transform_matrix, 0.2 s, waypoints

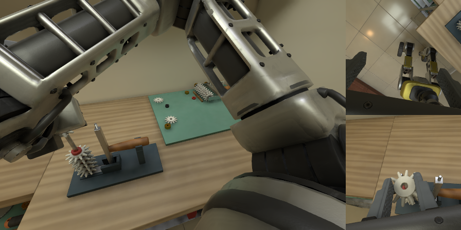R 417 -50 1086, 77 -18 -61, -22 -98 0, 32. L 365 234 1300, 0 0 -100, 0 -100 0, 110. Base. Head -46 37. Camera 101 -62 1271, 56 -57 -60, -72 -70 0
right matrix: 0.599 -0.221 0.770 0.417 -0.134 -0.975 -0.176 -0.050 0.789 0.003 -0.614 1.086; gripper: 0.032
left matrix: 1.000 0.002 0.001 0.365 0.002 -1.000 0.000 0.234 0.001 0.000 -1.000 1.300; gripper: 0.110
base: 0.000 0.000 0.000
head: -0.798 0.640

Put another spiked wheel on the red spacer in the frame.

right matrix: 0.603 -0.230 0.764 0.410 -0.144 -0.973 -0.179 -0.044 0.785 -0.002 -0.620 1.082; gripper: 0.025
left matrix: 1.000 0.002 0.001 0.365 0.002 -1.000 0.000 0.233 0.001 0.000 -1.000 1.301
